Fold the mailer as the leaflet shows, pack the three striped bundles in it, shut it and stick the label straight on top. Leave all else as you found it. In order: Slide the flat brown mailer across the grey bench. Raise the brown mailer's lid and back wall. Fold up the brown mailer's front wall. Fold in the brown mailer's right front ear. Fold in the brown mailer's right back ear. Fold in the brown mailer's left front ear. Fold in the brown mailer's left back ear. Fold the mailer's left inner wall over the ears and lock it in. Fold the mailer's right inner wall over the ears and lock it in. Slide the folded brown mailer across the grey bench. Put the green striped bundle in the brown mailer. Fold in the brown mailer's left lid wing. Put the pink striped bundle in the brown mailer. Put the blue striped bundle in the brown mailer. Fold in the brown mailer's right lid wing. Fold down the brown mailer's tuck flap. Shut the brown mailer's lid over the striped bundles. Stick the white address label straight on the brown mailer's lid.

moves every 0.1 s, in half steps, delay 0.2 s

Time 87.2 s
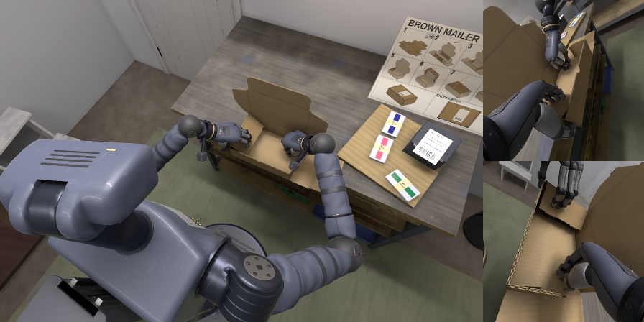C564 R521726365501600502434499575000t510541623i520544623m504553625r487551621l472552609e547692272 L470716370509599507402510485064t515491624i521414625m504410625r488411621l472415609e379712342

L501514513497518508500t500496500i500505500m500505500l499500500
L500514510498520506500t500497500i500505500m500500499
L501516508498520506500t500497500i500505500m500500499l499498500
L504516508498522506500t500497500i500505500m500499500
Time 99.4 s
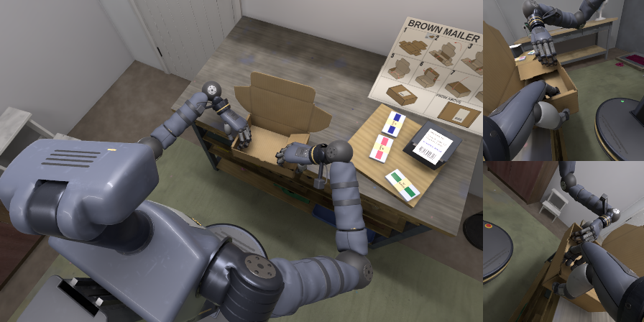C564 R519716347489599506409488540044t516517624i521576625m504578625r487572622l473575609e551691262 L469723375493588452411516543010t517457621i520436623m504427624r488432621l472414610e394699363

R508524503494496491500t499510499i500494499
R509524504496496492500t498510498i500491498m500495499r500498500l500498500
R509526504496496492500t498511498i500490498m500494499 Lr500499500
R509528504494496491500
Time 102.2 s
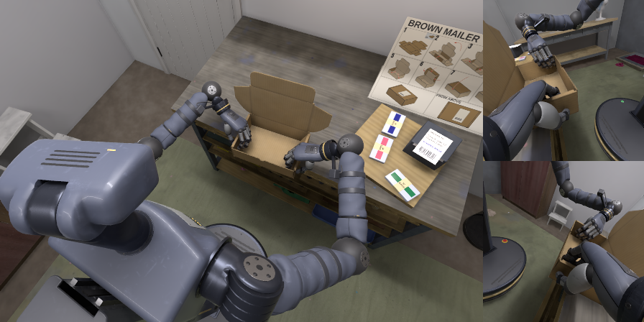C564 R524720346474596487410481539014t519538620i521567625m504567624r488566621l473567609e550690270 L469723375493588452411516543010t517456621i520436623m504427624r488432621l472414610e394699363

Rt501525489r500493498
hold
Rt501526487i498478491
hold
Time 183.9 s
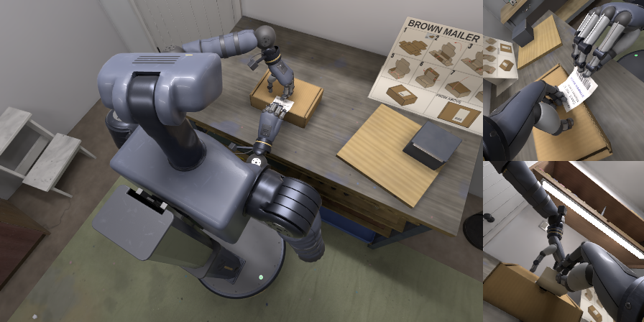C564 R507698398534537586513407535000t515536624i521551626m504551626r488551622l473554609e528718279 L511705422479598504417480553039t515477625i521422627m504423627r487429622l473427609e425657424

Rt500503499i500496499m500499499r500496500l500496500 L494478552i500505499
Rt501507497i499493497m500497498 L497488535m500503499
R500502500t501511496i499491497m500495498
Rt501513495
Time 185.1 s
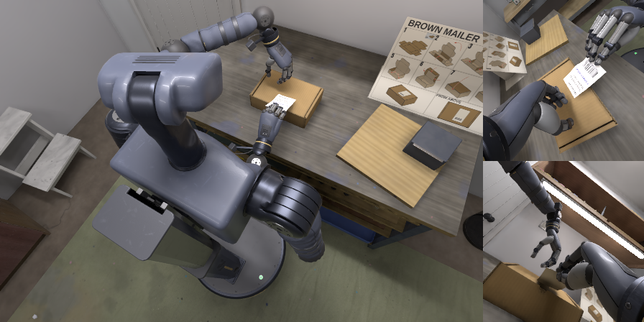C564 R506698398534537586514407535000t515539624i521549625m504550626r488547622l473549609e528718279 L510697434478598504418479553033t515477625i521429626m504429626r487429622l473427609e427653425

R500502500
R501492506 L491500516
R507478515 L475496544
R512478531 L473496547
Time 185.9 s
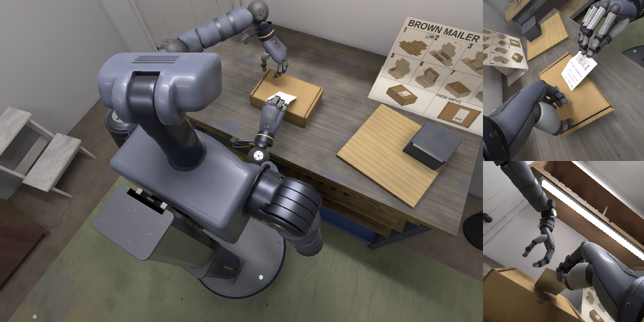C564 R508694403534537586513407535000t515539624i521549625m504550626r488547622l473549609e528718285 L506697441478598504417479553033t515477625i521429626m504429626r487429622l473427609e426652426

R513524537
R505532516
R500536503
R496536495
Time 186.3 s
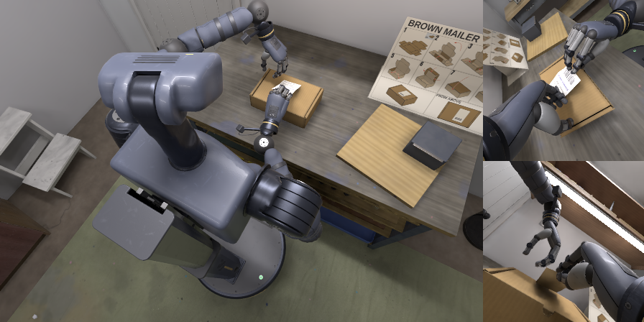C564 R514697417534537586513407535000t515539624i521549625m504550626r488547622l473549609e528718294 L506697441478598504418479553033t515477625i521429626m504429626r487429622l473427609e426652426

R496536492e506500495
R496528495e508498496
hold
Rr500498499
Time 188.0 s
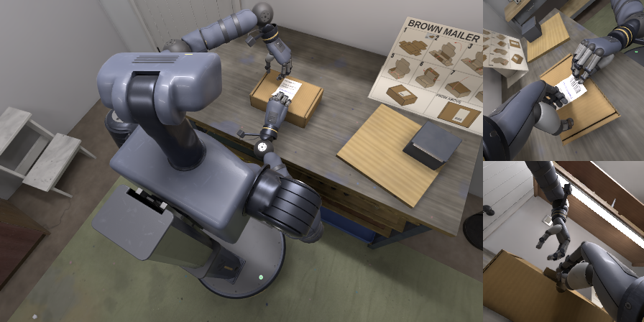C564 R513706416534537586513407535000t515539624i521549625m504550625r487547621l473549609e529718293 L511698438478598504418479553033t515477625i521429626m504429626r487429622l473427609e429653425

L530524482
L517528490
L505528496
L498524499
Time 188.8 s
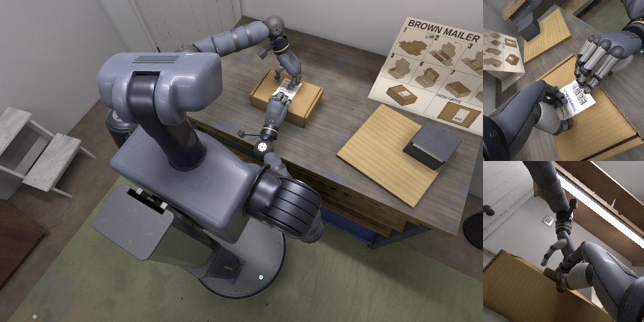C564 R513706416534537586513407535000t515538624i521549625m504550625r487547621l473549609e529718294 L519707434478598504418479553032t515477625i521430626m504430625r487429622l473427609e437656422

L498524503
L495524504
L495524504i500496501m499496502
Lm499495502
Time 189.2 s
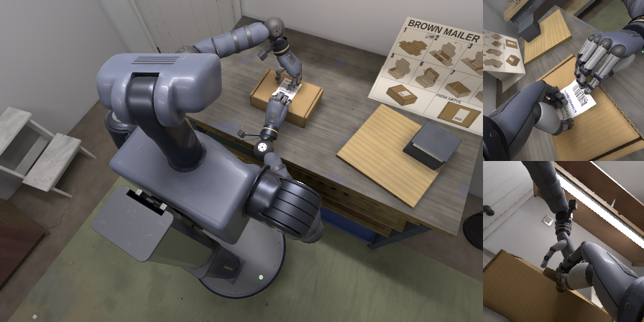C564 R513706416534537586513407534000t515538624i521549625m504549625r487547622l473549609e529718294 L519707433480598504417481553029t515477625i521433624m504433624r487430621l473427609e437657422

Li500495501
Rt501509497i499495498m500498498 L494524505i500494501m499494502r501498501
R499500502t500503499i500498499m500499499r500499500 Li500494502m500493503
R500498503t500499500i500501500m500501500r500501500l500501500 Li500493502m500492503
R502496501t500498500i500502500m500502500r500502500l500503500 L495524504i500493502
R500494503t500497500i500503500m500504500r500504500l500504500 Li500493502m499492503r500498500
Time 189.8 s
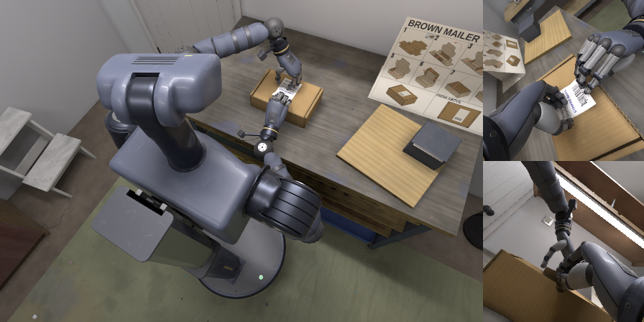C564 R513705416534537586513407534000t515538624i521550625m504550625r487547622l473549609e529718294 L519707433480598504417481553030t515477625i521432624m504432624r488430621l473427609e436657422

R502494504t500497499i500505500m500505500r500505500l500505500 Li500492502m499492503
R502494504t500489499i500516500m500514500r500516500l499515500 Lm499491503r499498500
R502496504t501482498i500518500m500517500r500519500l500520500 Li500491502m500491503
R502496504t501482498i500516500m500515500r501514500l500516500 Lm500490503r499500500
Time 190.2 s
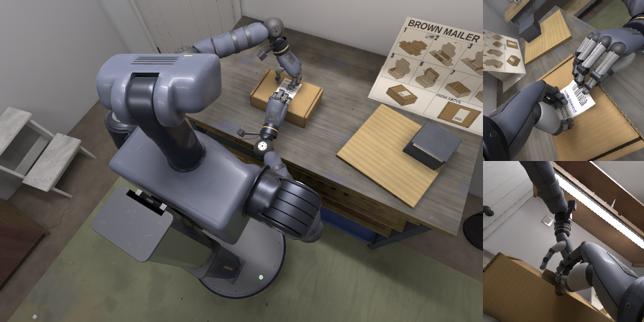C564 R513704416534537586513407534005t515533625i521553625m504553625r487550622l473553609e529718294 L519707433480598504417481553030t515477625i521432625m504432625r488429622l473427609e436657422

R502496504t500487498i500508500r500510500l500509500 Li500491502
R502498501t500493499l500504500 L498526503i500490501r500501500
R503500502t500496500 Lm500490503
R504500505t500499501 Lm500490503
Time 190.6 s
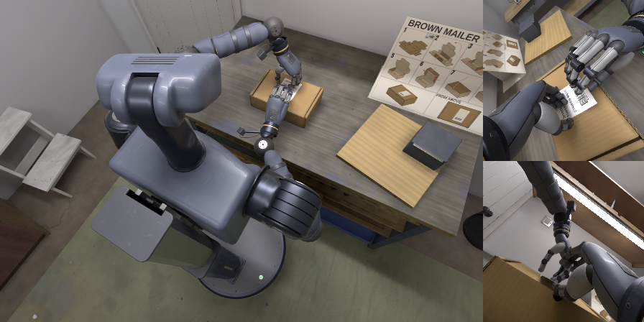C564 R513702417534537587513407534042t515514623i521572625m504571625r488569622l473573609e529718295 L519707433480598504417481553031t515477625i521431625m504431625r487428622l473427609e436657422

R502498507t499501501
Rt499505501 Li500490502m500489504
Rt500508501 Li500489502
R505504504t500509501
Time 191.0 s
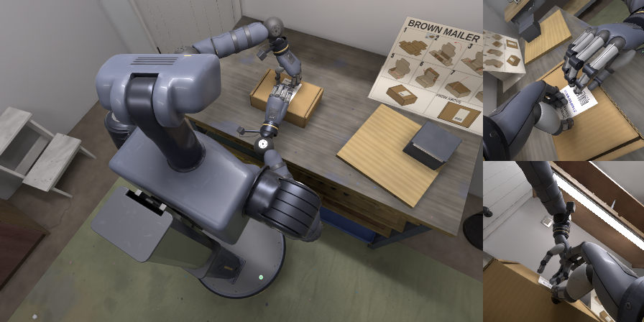C564 R513701417534537586513407534046t515511623i521572625m504572625r487572622l473575609e529718295 L519707433480598504417481553031t515477625i521431625m504431625r487429622l473427609e436657422

Rt500509500 Lm500489503
Rt500507500
Rt500505500 Li500489501m500489503
R502506501
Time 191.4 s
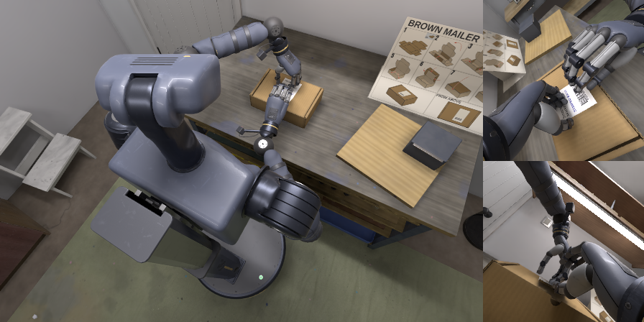C564 R513700417534537586514407534038t515519624i521572625m504572625r487573622l473575609e529718295 L519707434480598505417481553031t515477625i521431625m504430625r487429622l473427609e436657422

R500506497t500500501
R495506494t500499500 Lm500488504
R493504490t500498500 Li500488502
R494504488 Lm499488504
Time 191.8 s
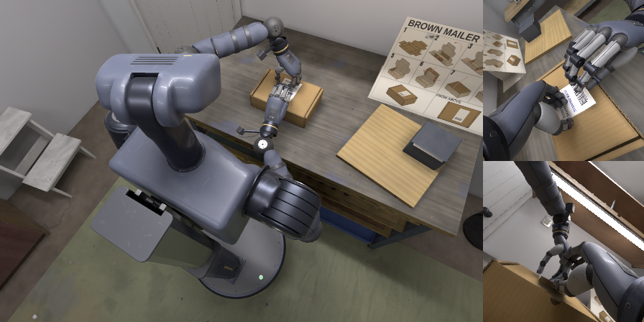C564 R513701416534537586513407534033t515524624i521572625m504572625r487573622l473575609e529718294 L519707434480598504417481553031t515477625i521431625m504430625r487429622l473427609e436657422

R499504492
R500504497
hold
Lm500488504
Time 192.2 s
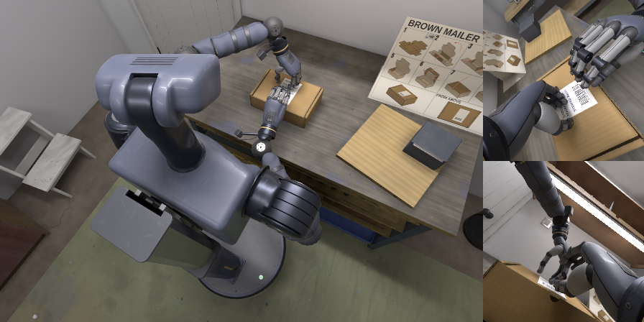C564 R511701414534537586513407534035t515522625i521572625m504572625r487573622l473575609e528718292 L519707434480598504417481553032t515477625i521430626m504430625r487429622l473427609e436657422

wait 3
R505506504 Li501488501
R505508506
hold
R505504504 Li500488501
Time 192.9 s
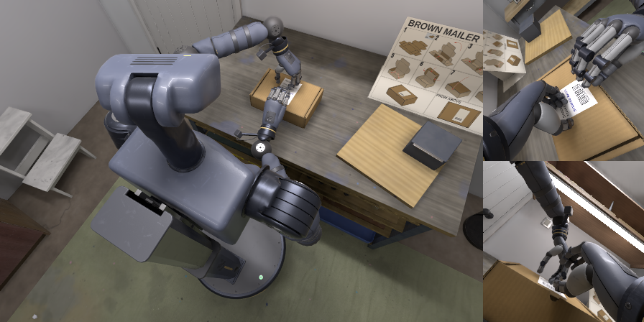C564 R511701413534537586513407534035t515522625i521572625m504572625r487573622l473575609e528718292 L519707434480598505417481553032t515477625i521430626m504430625r487429622l473427609e436657422

Lm499487504
hold
R500504500
R492498487
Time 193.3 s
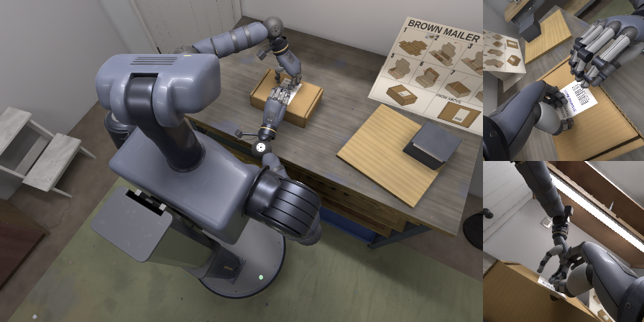C564 R511701414534537586513407534035t515522625i521572625m504572625r487573622l473575609e528718292 L519707434480598505417481553032t515477625i521430625m504430625r487429622l473427609e436657422

R486494475 L499522502
R484492468 L499506502
R485490467 L500492500
R484486464 L501482498
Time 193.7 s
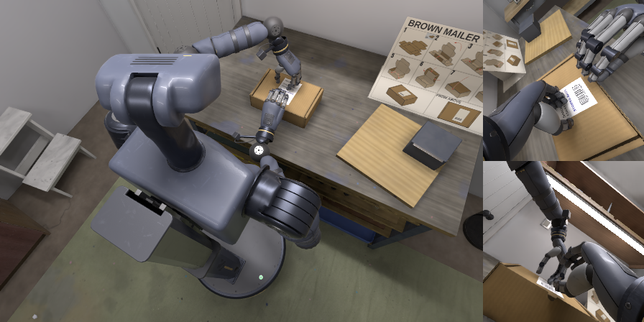C564 R509699410534537586513407534035t515522625i521572625m504572625r487573622l473575609e527719290 L519707434480598505417481553034t515477625i521427626m504429626r487429622l473427609e436657422

R484484458e498498472 L496478492i500506500m500494501
R483482455e500496470 L480486470i500510499m500507498e470492510
R484484461e498496472 L471504459i500510499m501511497e457502511
R491492479 L480522473m501510497
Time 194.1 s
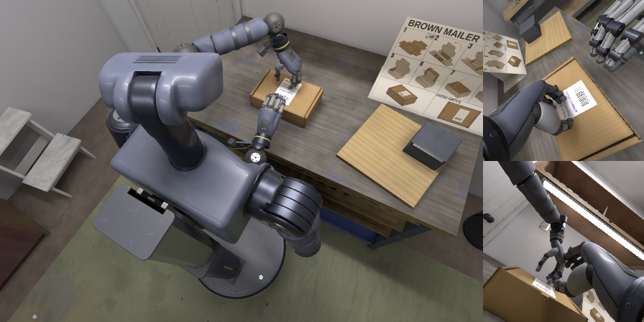C564 R506696401534537586514407535035t515522625i521572625m504572625r487573622l473575609e526719283 L518703432478598504418479553042t515477625i521422627m503418629r487429622l473427609e436655422

L495536494
L502538501m500502499
L503530500
R500502500 L499522502
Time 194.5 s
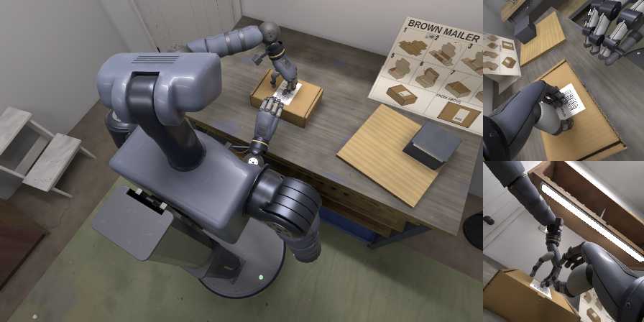C564 R504694397534537586513407535035t515522625i521572625m504572625r487573622l473575609e526718279 L515707428478598504418479553032t515477625i521430626m504430625r487429622l473427609e430657424

Li500497501m499496502
Li500496501m499495502
L498516503
L498502503i500495501m500494502r501498501
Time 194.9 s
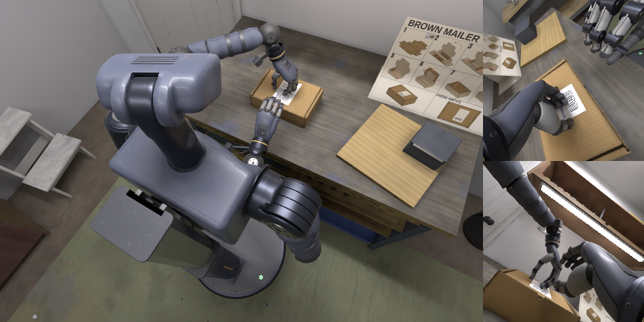C564 R504694397534537586513407534035t515522625i521572625m504572625r487573622l473575609e526718279 L515708427480598504417481553029t515477625i521433625m504433624r487430621l473427609e430658423

L498486503i500495501m500493503
L499476502i500496500r500499500
L494474491i500501500m500499500
L480486466m500503499r500501500
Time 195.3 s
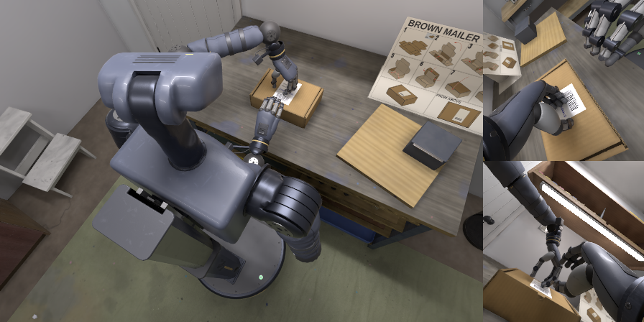C564 R504694397534537586514407535035t515522625i521572625m504572625r487573622l473575609e526718279 L515706428479598504417480553034t515477625i521428626m504427626r488428622l473427609e430657423

L471504454
L481524471e476508502
L494534491
L500536500
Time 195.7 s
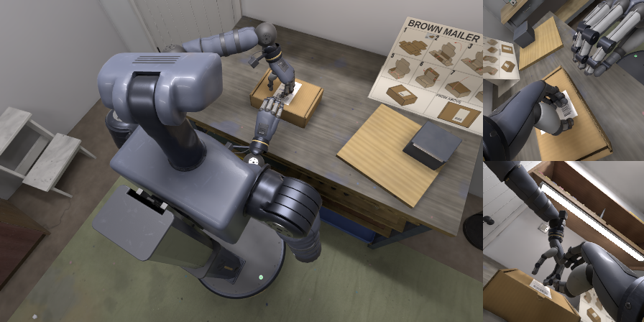C564 R504694397534537586513407534035t515522625i521572625m504572625r487573622l473575609e526718279 L511704421478598505418479553033t515477625i521429626m504429626r488429622l473427609e426657424

L502530501
Lm500498501
L496522505r499498500
Lm500496501
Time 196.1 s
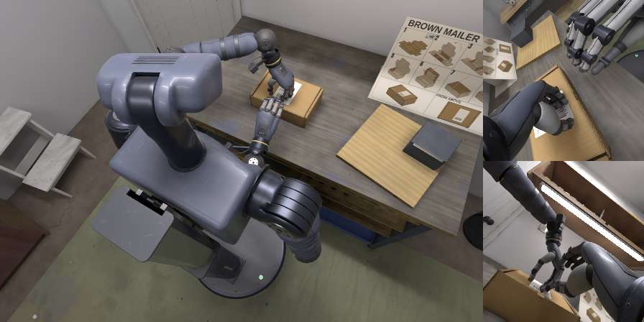C564 R504694397534537586513407534035t515522625i521572625m504572625r487573622l473575609e526718279 L511708420479598504417480553030t515477625i521431625m504433624r488431622l473427609e425659424

Li500497501m500495502r499497500
Li500496501m500494502
Lm500493503
Li500495501
Lm500492503
Lr500498501
Li500495501m500491503
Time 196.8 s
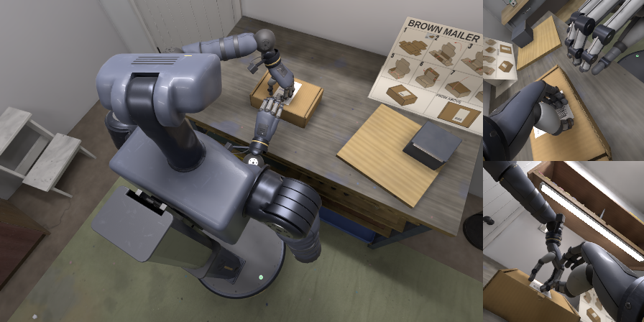C564 R504694397534537586513407534035t515522625i521572625m504572625r487573622l473575609e526718279 L511708420480598504417481553030t515477625i521431625m504432624r487429621l473427609e425659424

Li500494501
R500502503 Lm500490503
Lr501499501
Lm499490503
Li499494501
R503504502t500498500i500501500m500502500r500502500l500501500 L498520503t500501500m499488504r500498500l500499500
R519500494t500490500i500510500m500510500r500510500l500510500 L498498503t500509500i499484501m499478503r500490500l500491500
R543492482t500487500i500513500m500513500r500513500l500513500 L498466503t500510499i499481500m500476502r500489500
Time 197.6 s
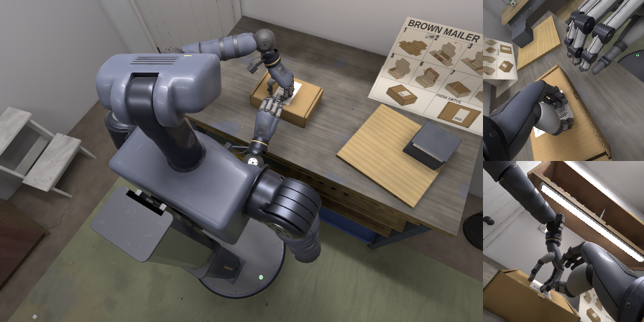C564 R503693397534537586513407534035t515522625i521572625m504572625r487573622l473575609e525718279 L511708420480598505417481553031t515477625i521430625m504431624r488429622l473427609e424659424

R556486474i500510500 L480452520498498496500i500489499m500478500l500493500
R557484470 L449454547499494487500i501502500m500500499r500498500
R552484469 L423464565499490482500t500501500i501506500m500510499r500501500e405490508
R550484472 L416468570497490480500m500511499e400490501
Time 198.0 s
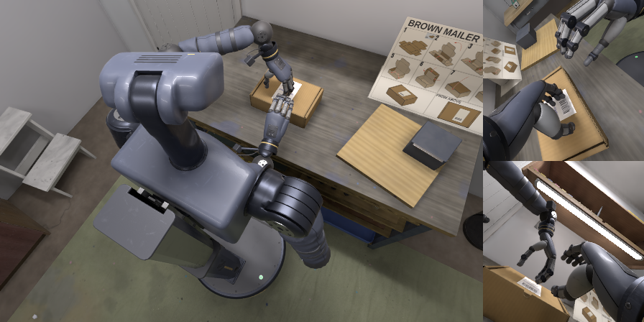C564 R513691392534537586514407535060t515510625i521585625m504585625r487585622l473588609e531716275 L508700424482598504416482552061t515486624i520413625m504407626r488418622l473418609e422657425

R553486475 L419470570497490480500i500503500m500507500
R557486473 L427470566497490480500m500503500
R541490478 L450478545499494487500
R517498490 L479492519
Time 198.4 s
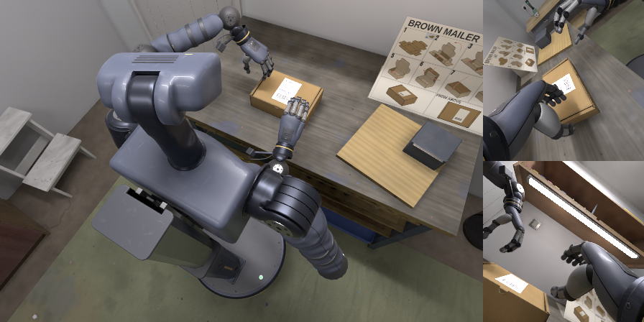C564 R525687387534537586513407535061t515509625i521585625m504585625r487586622l473588609e542711267 L490693439497600502411496545053t515487624i521419625m504419626r488419622l473417609e401655425

R503502500
L503504500499500502500
hold
hold
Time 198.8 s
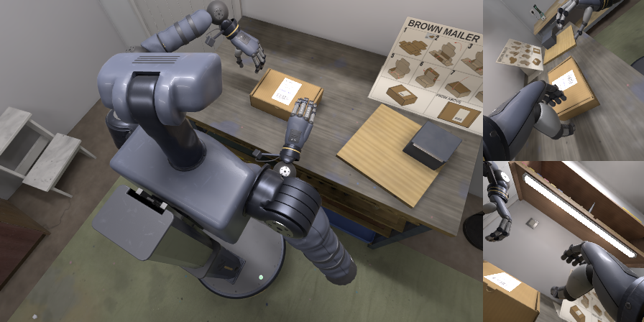C564 R528686384534537586514407535061t515509625i521585625m504585625r487586622l473588609e546707264 L486691443501600501410500544052t515487624i521420626m504420626r488419622l473417609e394655424

R498502499 L497502500
R498502499
R500502497 L501502498
hold
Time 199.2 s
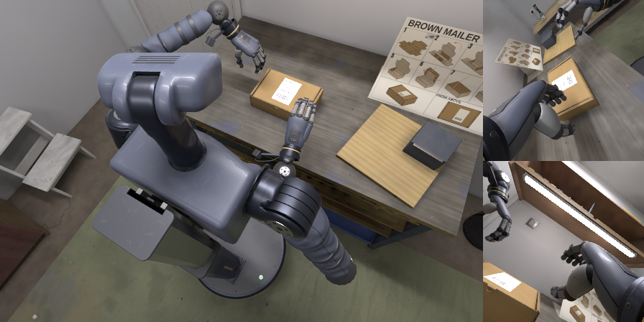C564 R528686384534537586513407535061t515509625i521585625m504585625r487586622l473588609e546708264 L486691443500600501410500544052t515487624i521420626m504420626r488419622l473417609e395655424

hold
hold
L543514492500504507500t500494500i500506500m500506500r500506500l500505500
L586524484501508516500t500496500i500504500m500505500l500507500
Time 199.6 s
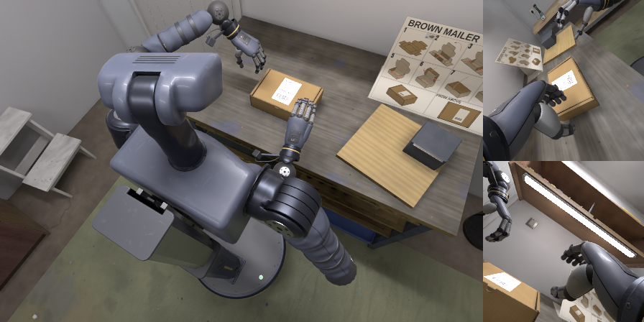C564 R528686384534537586514407534061t515509625i521585625m504585625r487586622l473588609e546707264 L486691443500600501410500544052t515487624i521420626m504420626r488419622l473417609e395655424

L607528479503508520500t500495500m500502500r500506500l500506500
L607528479503508520500t500498500i500504500m500503500l500501500e626484501
L601528480504510518500t500496500i500506500m500505500r500505500l500504500
L593528481504510515500t500496500i500506500m500506500
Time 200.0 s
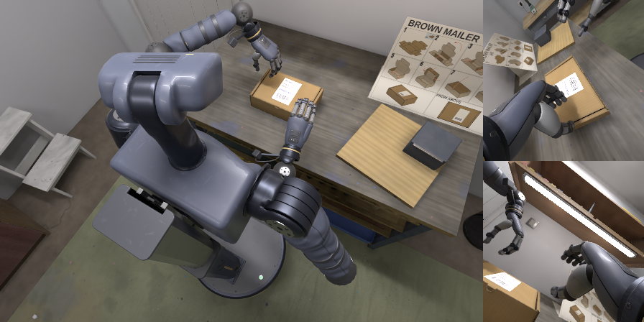C564 R528686384534537586514407535061t515509625i521585625m504585625r487586622l473588609e546707264 L503695439489599502413490548043t515482624i521424626m504424626r488426622l473424609e412655426

R497502500 L564540487502506511500t500496500
L532548494t500499500m500501500l500502500
L508542499502500501500t500495499i500503499m500502499
L499530502t500499500i500501500m500501500
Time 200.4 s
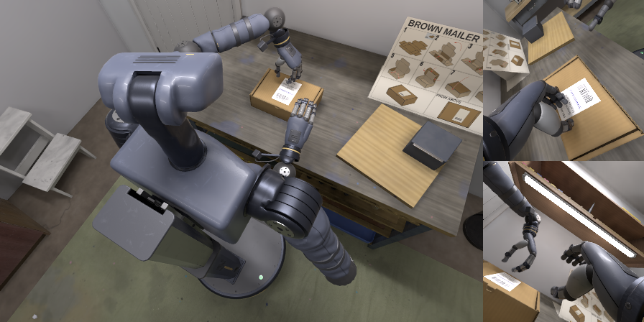C564 R528686384534537586514407535061t515509625i521585625m504585625r487586622l473588609e546707264 L520703436478598504418479553032t515478624i521431626m504430626r488430622l473427609e438653422

R500502500 L500524500t500495499i500502499m500502499
L501522498t499500500i500498500m500499500
L499522502m500497501
Lt500502501r499497501
